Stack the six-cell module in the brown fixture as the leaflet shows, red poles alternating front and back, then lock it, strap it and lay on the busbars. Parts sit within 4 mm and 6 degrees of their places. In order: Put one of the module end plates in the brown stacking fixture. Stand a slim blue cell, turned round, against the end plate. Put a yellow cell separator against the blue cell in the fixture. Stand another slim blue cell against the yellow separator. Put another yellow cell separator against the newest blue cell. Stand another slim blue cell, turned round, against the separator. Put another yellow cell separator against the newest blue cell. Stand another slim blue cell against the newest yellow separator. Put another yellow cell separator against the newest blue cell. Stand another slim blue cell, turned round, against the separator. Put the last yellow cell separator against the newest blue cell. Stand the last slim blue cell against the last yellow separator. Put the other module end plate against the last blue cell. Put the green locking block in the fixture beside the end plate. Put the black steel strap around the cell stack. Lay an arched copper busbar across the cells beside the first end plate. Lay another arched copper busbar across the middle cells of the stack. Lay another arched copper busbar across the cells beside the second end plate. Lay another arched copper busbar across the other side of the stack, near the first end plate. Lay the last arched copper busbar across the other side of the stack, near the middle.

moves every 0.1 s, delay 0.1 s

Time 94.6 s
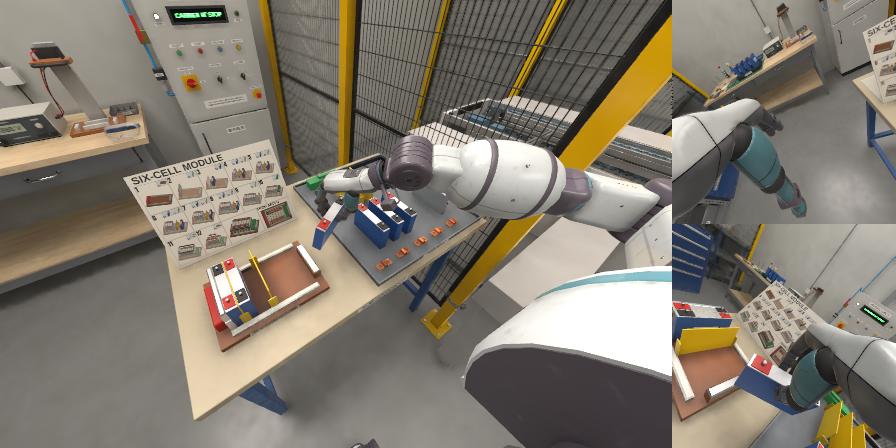C546 R495606361477597510411475539021t521537653i530578654m505579654e642566316 L342571247500600500574500433119t521513652i530370654m506370654e377495116 E472546

R478506486500480503500
R477506485500480503500
R477506485500480503500
R477506485500480503500
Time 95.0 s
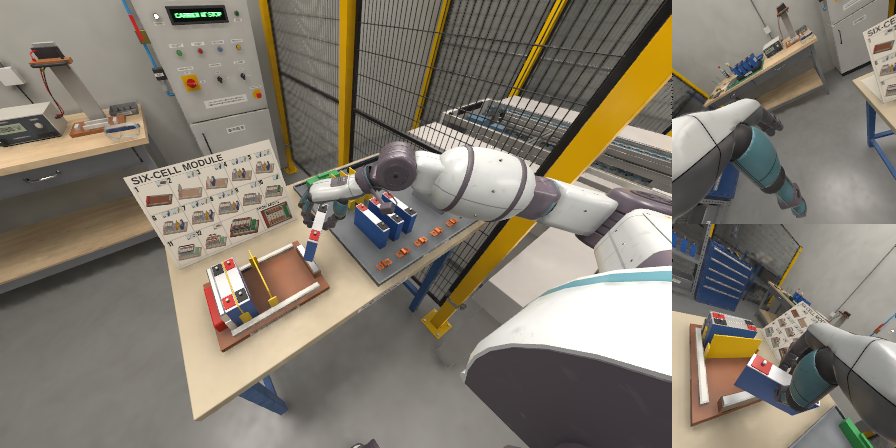C546 R486610355471596503405471513021t521537653i530578654m505579654e636574320 L342571247500600500574500433119t521513652i530370654m506370654e377495116 E472546

R478505486500480502500
R478506486500481502500
R477506486499481502500
R477507486499480502500
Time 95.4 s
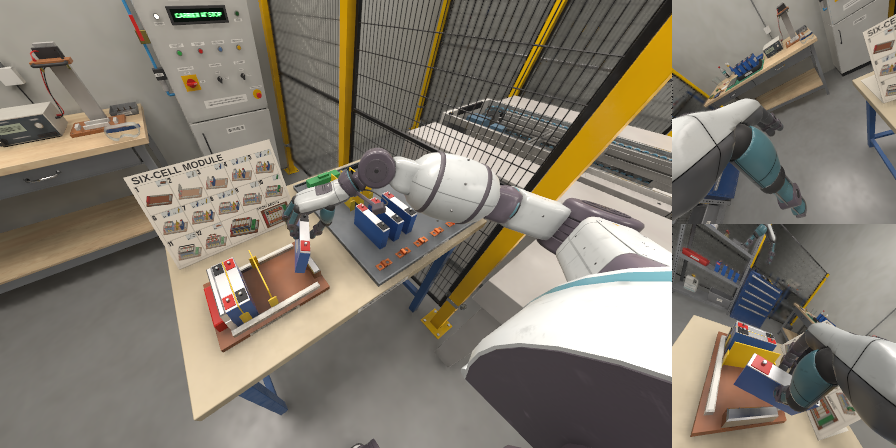C546 R477613348469595495406468487021t521537653i530578654m505579654e626584325 L342571247500600500574500433119t521513652i530370654m506370654e377495116 E472546

R477507486499480502500
R477509486499481502500
R478508487499482502500e466519511
R481507488499484502500e469515510
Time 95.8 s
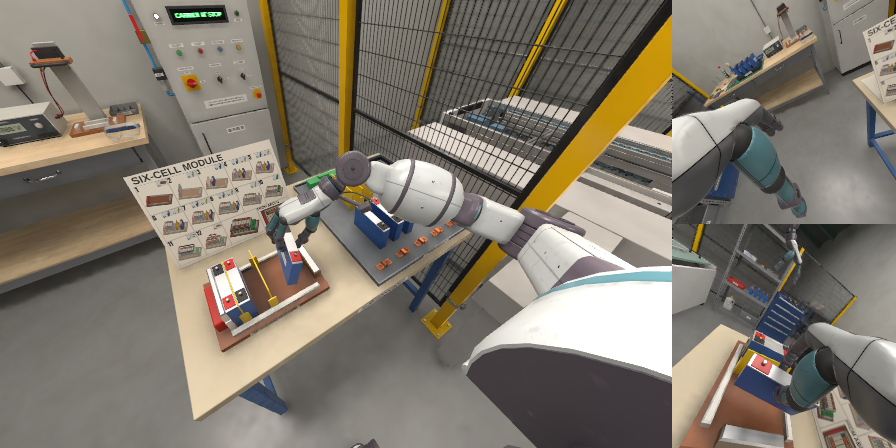C546 R467617343469594485414465462021t521537653i530578654m505579654e612595330 L342571247500600500574500433119t521513652i530370654m506370654e377495116 E472546

R486506491499487502500e476511507
R491504494500492501500
R495501497500496501500
hold
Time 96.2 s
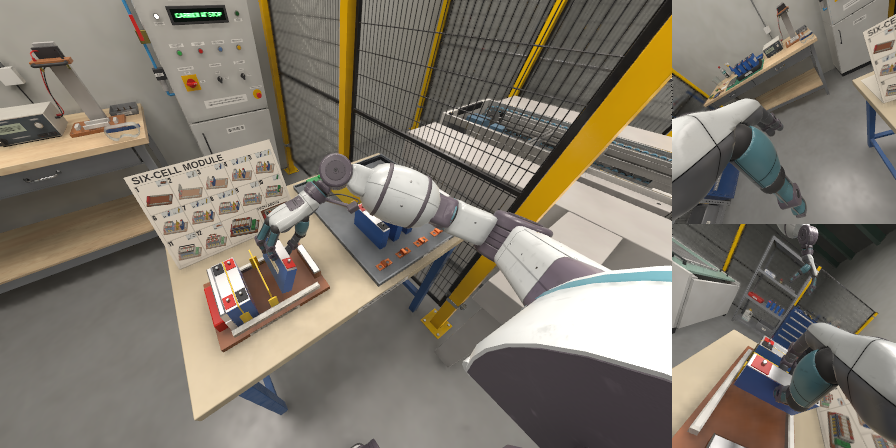C546 R462620339470593480422464449021t521537653i530578654m505579654e602600333 L342571247500600500574500433119t521513652i530370654m506370654e377495116 E472546

hold
R501497500500500500500
hold
hold
hold
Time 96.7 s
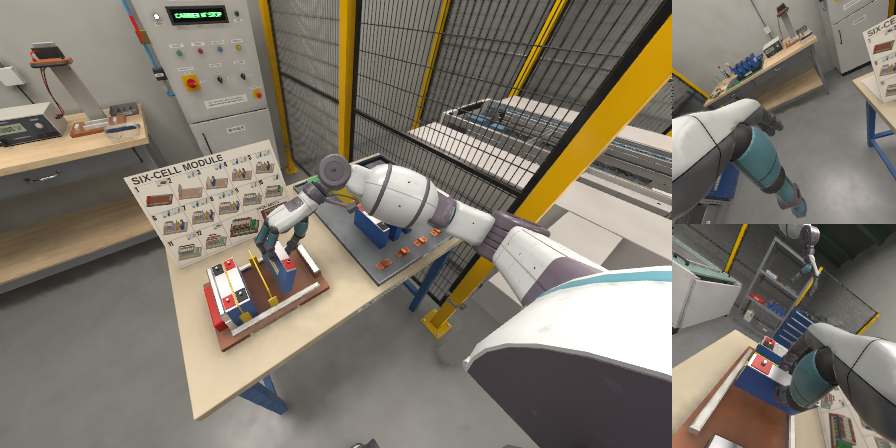C546 R462620339470593479422463449021t521537653i530578654m505579654e601600333 L342571247500600500574500433119t521513652i530370654m506370654e377495116 E472546

hold
R497499497500500501500
R495502495500501501500
R493507494500501501500
R493509495500501501500
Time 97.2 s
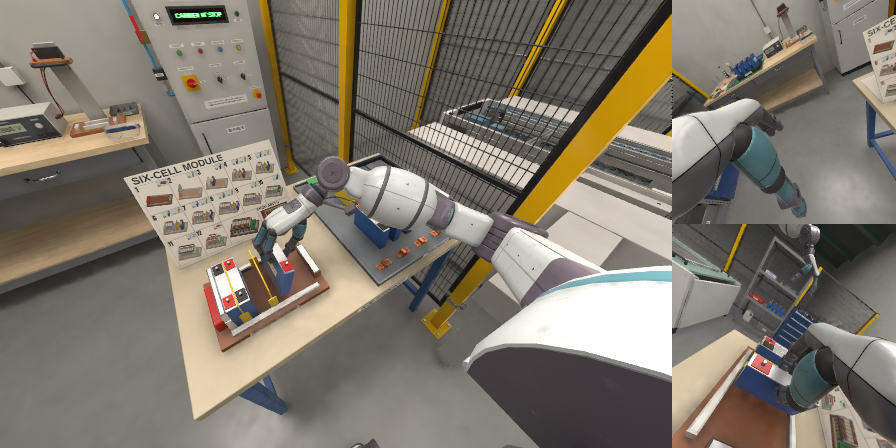C546 R460622338469593480422463450021t522537653i530578654m505579654e600601333 L342571247500600500574500433119t521513652i530370654m506370654e377495116 E472546

R494510496
R495508496
R494504495t503526492i499482494m501490497
R491501494
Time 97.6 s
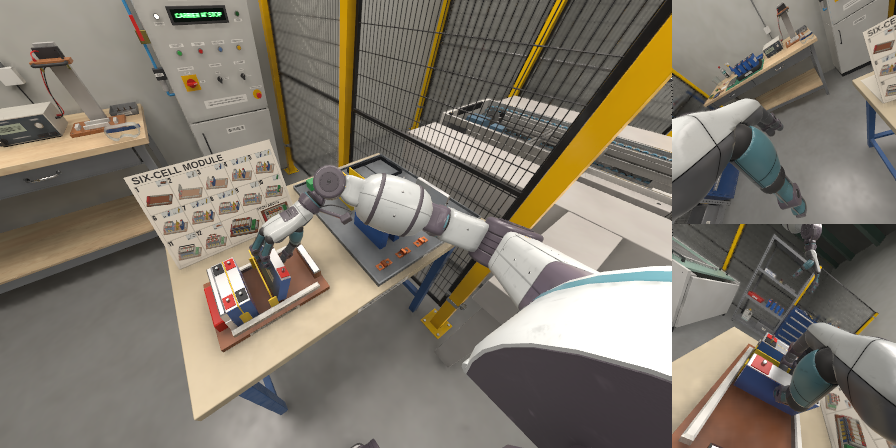C546 R458626336469593480422463450021t522537653i530578654m505579654e599604332 L342571247500600500574500433119t521513652i530370654m506370654e377495116 E472546

R489499493
R489498492
R489497492
R489497492
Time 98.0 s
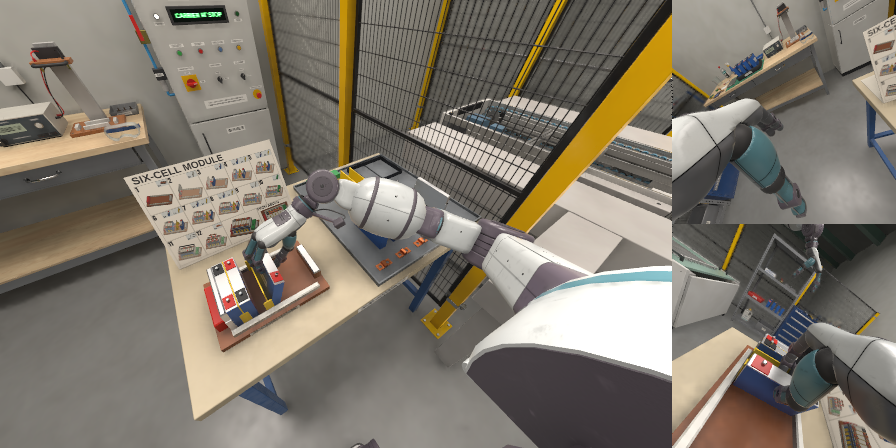C546 R453627333469593480422463450021t522536653i530577654m506578655e595606332 L342571247500600500574500433119t521513652i530370654m506370654e377495116 E472546

R489498493
R490498493
R492498494
R494499495
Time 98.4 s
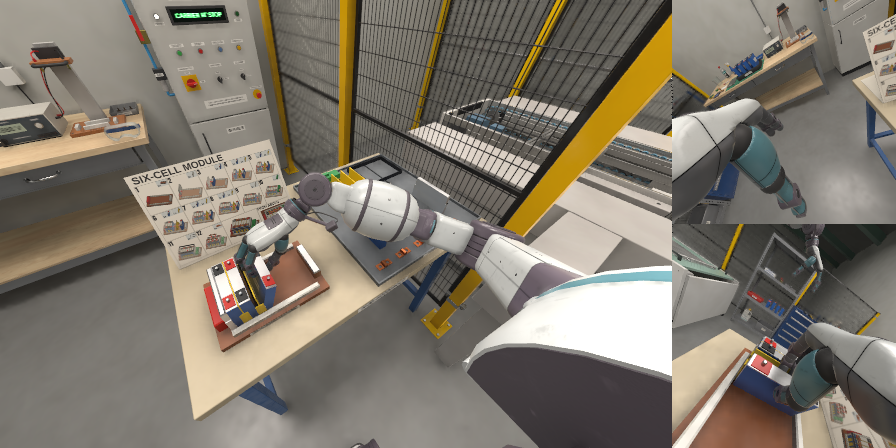C546 R449627330469593480422463450021t522536653i530577654m506578655e591607333 L342571247500600500574500433119t521513652i530370654m506370654e377495116 E472546

R497500497
R499501499
R501501500
hold
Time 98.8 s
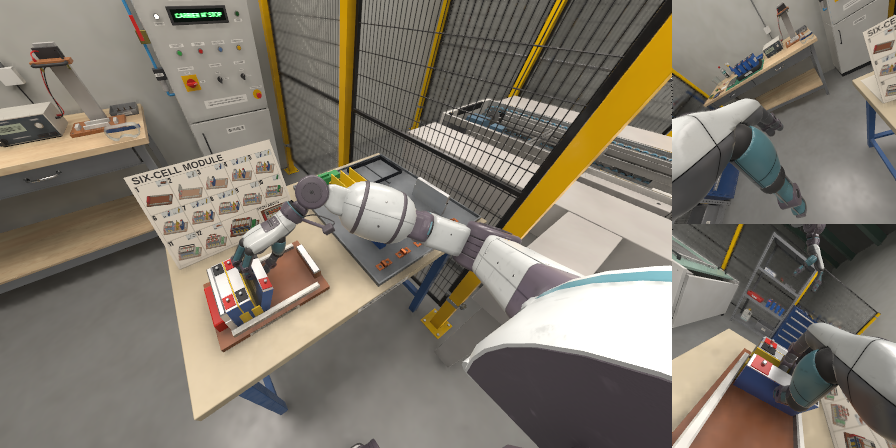C546 R447628330469593480422463450021t522536653i530577654m506578655e590608333 L342571247500600500574500433119t521513652i530370654m506370654e377495116 E472546

R501500500
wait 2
R500502500t501514496i499492497m500495498
Rt501500500i500499500m500499500
Rt500499500i500501500m500501500
R500501500
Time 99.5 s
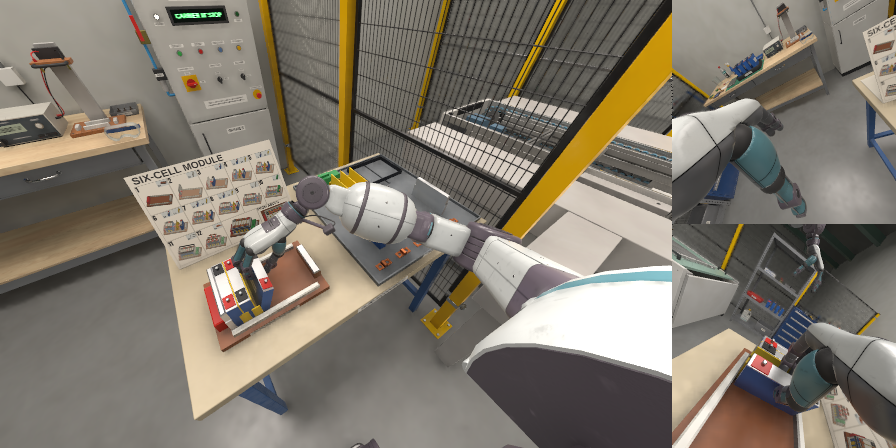C546 R447628330468593480422462450023t522535653i530578654m506578655e590609333 L342571247500600500574500433119t521513652i530370654m506370654e377495116 E472546

Rt500500499i500501500m500501500
Ri500501500m500501500
Rt500497500i500504500m500504500
Ri500503500
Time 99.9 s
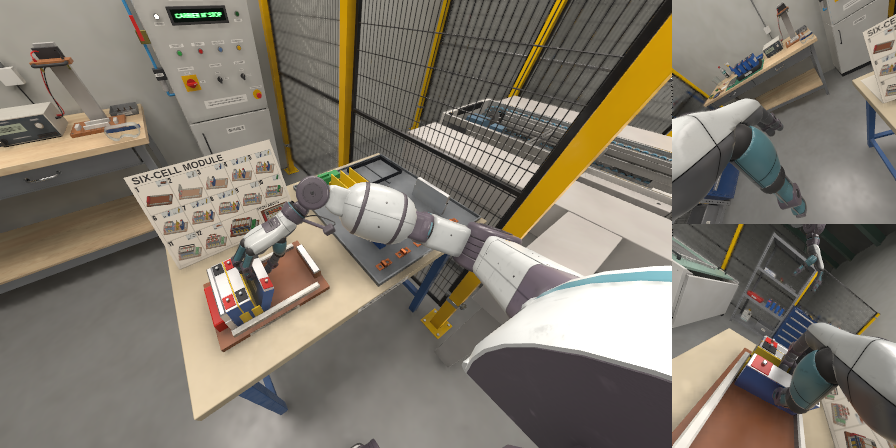C546 R448628330468593480422462450026t522533653i530580655m506580655e590609333 L342572247500600500574500433119t521513652i530370654m506370654e377495116 E472546

Rt500497501m500502500
R500500500
hold
hold
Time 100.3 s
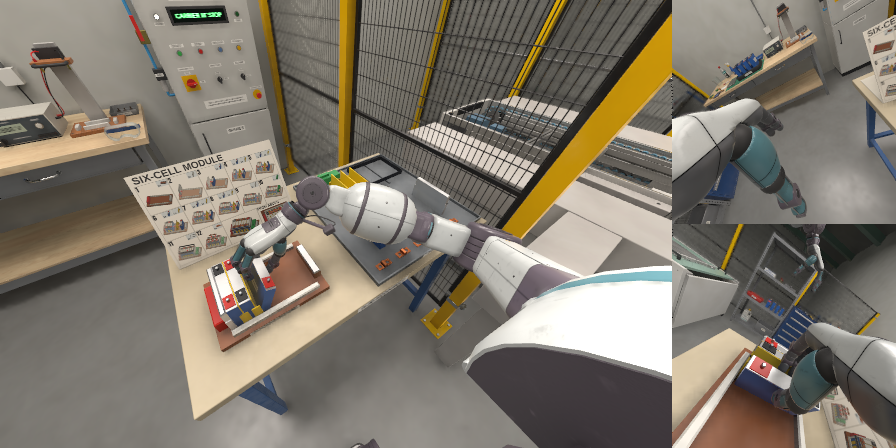C546 R448628330468593480422462450033t521529654i530583655m506583655e590609333 L342571247500600500574500433119t521513652i530370654m506370654e377495116 E472546

Rt501502499
hold
R501498500500500501500t501502499
R502496501498500503500e505499499
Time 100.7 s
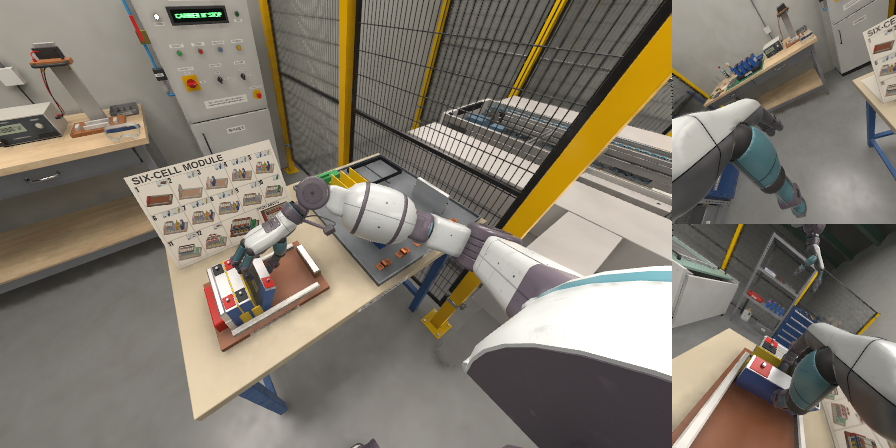C546 R448628330468593480422462450032t522530653i530583655m506583655e590609333 L342571247500600500574500433119t521513652i530370654m506370654e377495116 E472546

R503493502496500506500t500502500
R503491502494500508500
R500491500494500509500
R495493497495500507500
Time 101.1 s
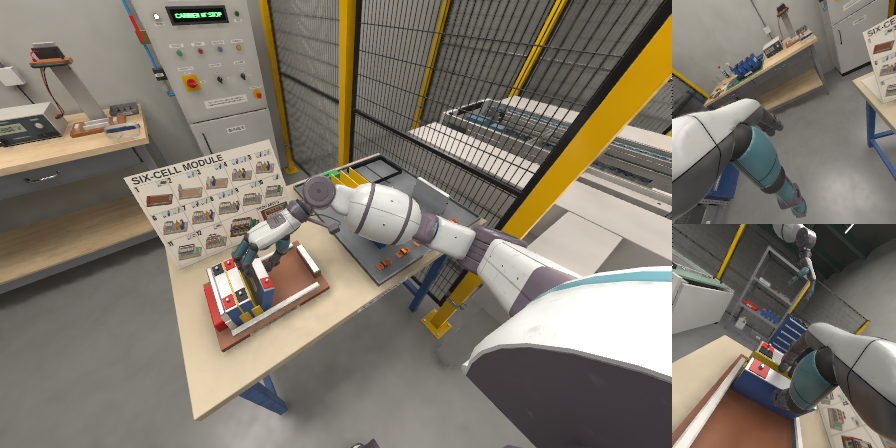C546 R448625330460588475426453452031t522531653i530583655m506583655e593609331 L342571247500600500574500433119t521513652i530370654m506370654e377495116 E472546

R491494494497500504500
R490494493
R495491499501500499500
R504487509503500498500m500501500
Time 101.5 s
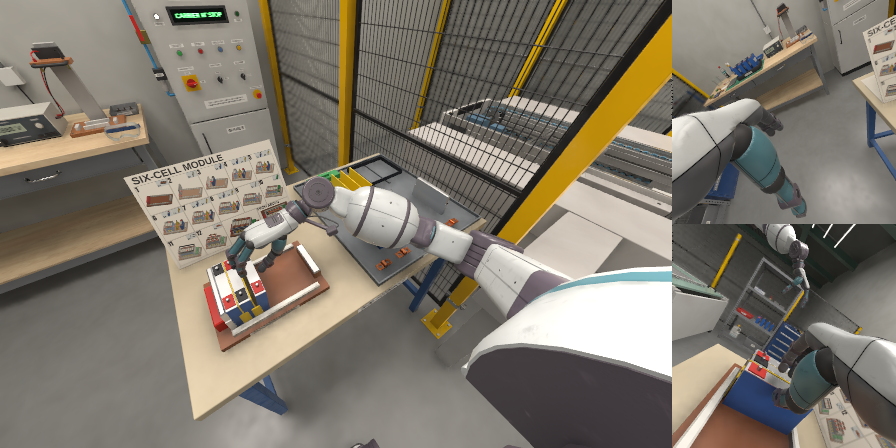C546 R445622328456585471428448454031t522532653i530583655m506583655e591612329 L342571247500600500574500433119t521513652i530370654m506370654e377495116 E472546

R513484522505501497500
R520485532505501497500t499501500
R523488538505501496500m500500499e512479510
R525491542505501496500e512479509
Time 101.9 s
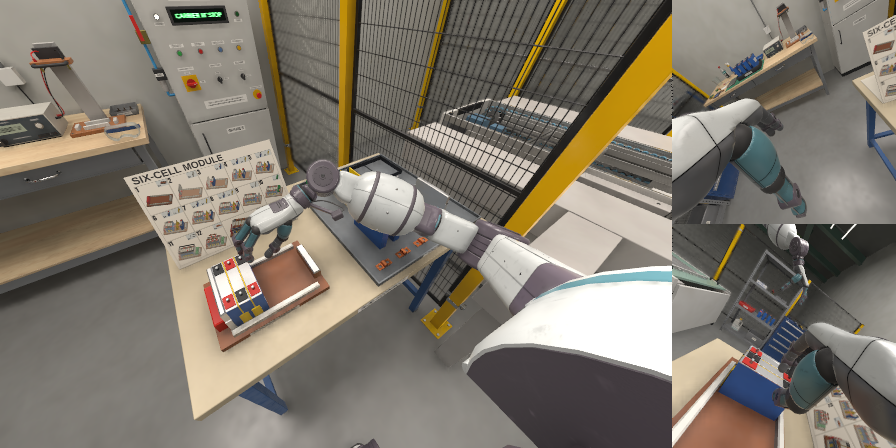C546 R451617337459588477426453452030t522532653i530583655m506584655e593607333 L342571247500600500574500433119t521513652i530370654m506370654e377495116 E472546

R525493544506501497500e511480508
R526495545506501497500e510483507
R526496544506501496500e508484507
R526496544506501496500e507484506
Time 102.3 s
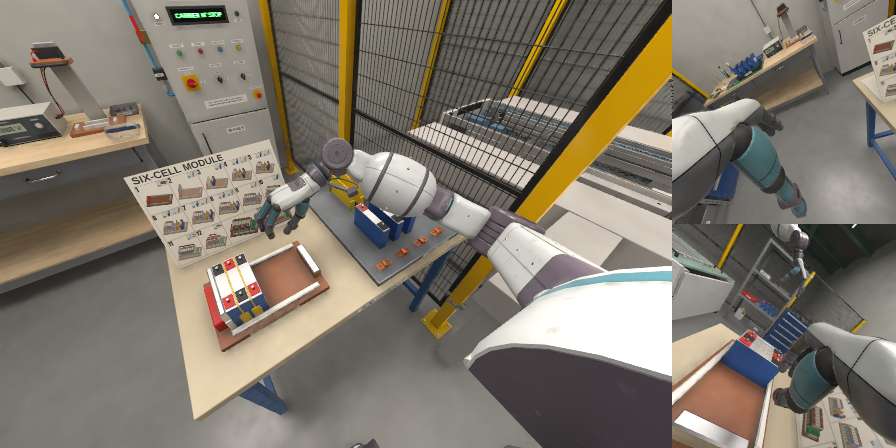C546 R461614355463592485423461449030t521533653i530583655m506584654e598599336 L342571247500600500574500433119t521513652i530370654m506370654e377495116 E472546

R526496545506501497500e506484506
R526499544506501497500
R526501544506501496500
R525501544506501496500
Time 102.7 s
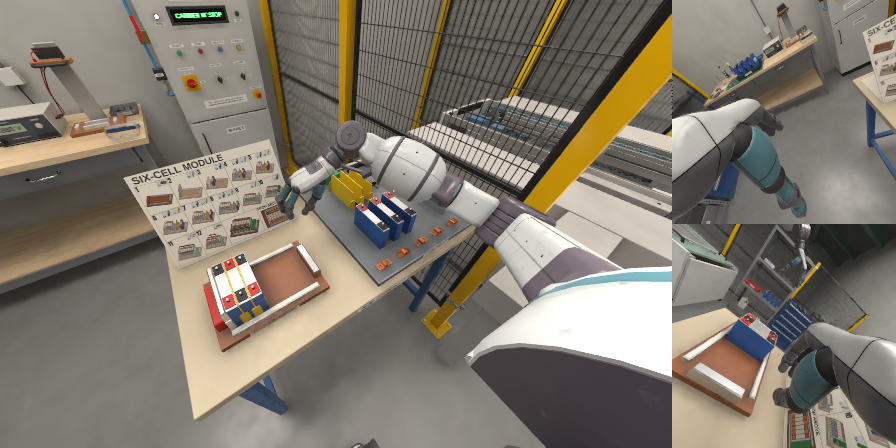C546 R472613374467594493421468448030t521533653i530583655m506584654e601594338 L342571247500600500574500433119t521513652i530370654m506370654e377495116 E472546

R525503545506501496500
R526504545506501496500
R526505545506501496500e499488506
R527505545506501496500e499487507
